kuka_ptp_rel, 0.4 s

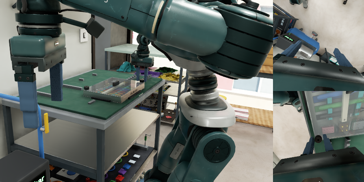R joints 88 118 -118 135 -111 68 -51, 187 -431 905, 0 0 -100, 95 -33 0, 31. L joints 18 86 -3 105 90 -106 16, 360 478 1089, 0 0 -100, 0 100 0, 110. Torso joints 458. Base. Camera 203 885 1251, 1 -95 -30, -100 -2 4

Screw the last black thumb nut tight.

R: PTP_REL {A1 -4.74, A2 -1.07, A3 2.87, A4 0.10, A5 0.37, A6 -2.39, A7 -44.97}
L: PTP_REL {A1 -0.31, A2 0.17, A3 0.16, A4 0.02, A5 0.12, A6 0.19, A7 -0.01}
